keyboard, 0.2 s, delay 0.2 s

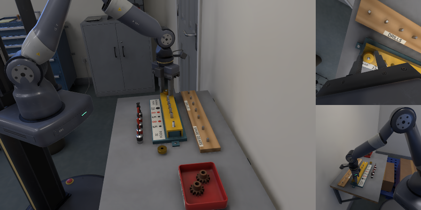R 7 441 875, -1 100 0, 70 0 -71, 38. Base. Camera 502, -3 50 87, 100 7 0

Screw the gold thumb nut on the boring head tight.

> f1 w1 q24
